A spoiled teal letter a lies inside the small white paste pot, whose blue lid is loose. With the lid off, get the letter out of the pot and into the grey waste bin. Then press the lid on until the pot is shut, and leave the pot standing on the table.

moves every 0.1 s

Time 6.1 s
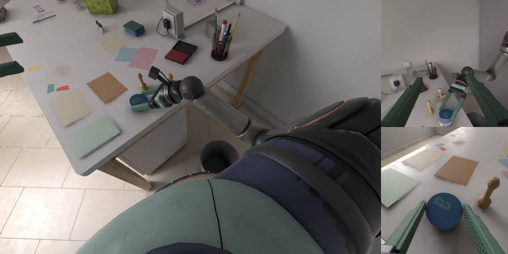C562 R452612338418552524533509594068e559612296 L420546313588507547547503412080e389579228

R503487499501499494500
R503485498501499491500
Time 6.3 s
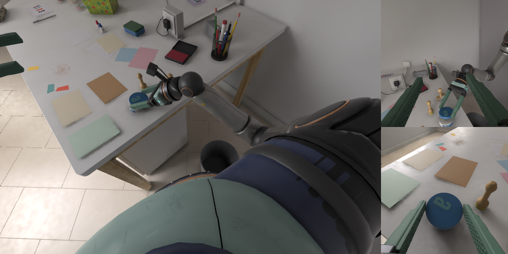C562 R452609338420556523532507594068e558611298 L420546313588507547547503412080e389579228

R503485498501499489500
R502487498501499489500
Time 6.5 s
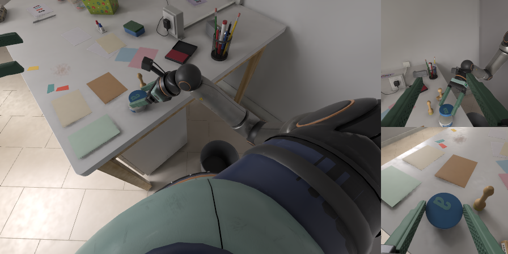C562 R453606338425562524532503595068e555609303 L420546313588507547547503412080e389579228

R502491499501500492500
hold
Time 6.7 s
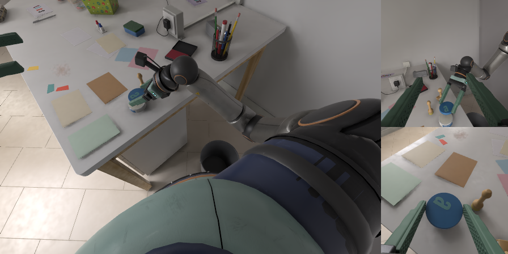C562 R454604337429566524532500595068e552607306 L420546313588507547547503412080e389579228

R500499499500500499500
R500500500
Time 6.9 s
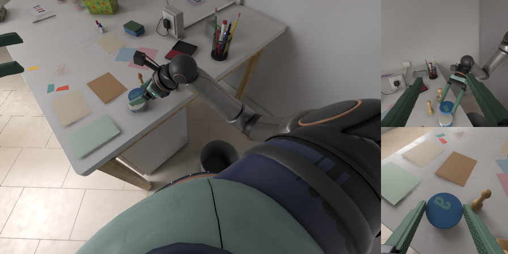C562 R454603337430567524533500595068e551607307 L420546313588507547547503412080e389579228

hold
R501500500
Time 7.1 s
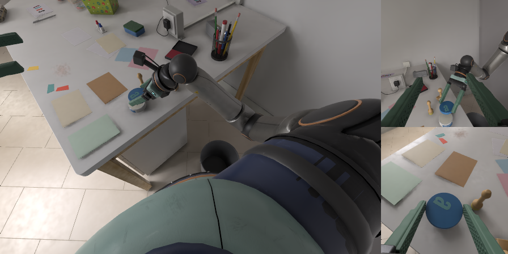C562 R454603337430567524532500595068e551607307 L420546313588507547547503412080e389579228

R506500499500499500500e504502497
R513500497500497500500
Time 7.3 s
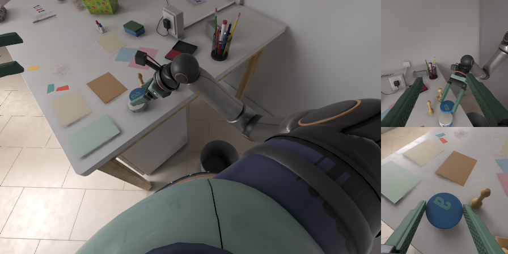C562 R456603337429567523531500595068e552607306 L420546313588507547547503412080e389579228

R524501495500495500500
R535501494500494500500
